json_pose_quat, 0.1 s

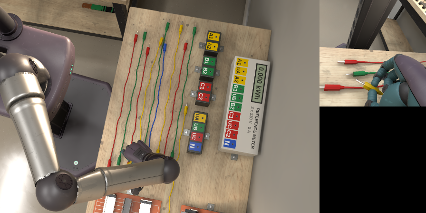R 403 -124 38, -9 -18 -98, -89 46 -1, 0, tips 18 37 106, 19 57 108, 6 44 63, -10 41 57, -22 41 52. Base. Camera 540 -175 1435, -7 19 -98, 96 28 -2
{"arm": {"position": [0.403, -0.124, 0.038], "rotation": [0.086, 0.515, -0.851, 0.056], "gripper": 0.000, "thumb": [0.018, 0.037, 0.106], "index": [0.019, 0.057, 0.108], "middle": [0.006, 0.044, 0.063], "ring": [-0.010, 0.041, 0.057], "little": [-0.022, 0.041, 0.052]}, "base": [0.000, 0.000, 0.000]}

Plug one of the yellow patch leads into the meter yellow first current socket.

{"arm": {"position": [0.404, -0.123, 0.042], "rotation": [0.078, 0.518, -0.849, 0.065], "thumb": [0.022, 0.063, 0.086], "index": [0.025, 0.030, 0.087], "middle": [0.006, 0.045, 0.062], "little": [-0.021, 0.041, 0.052]}}
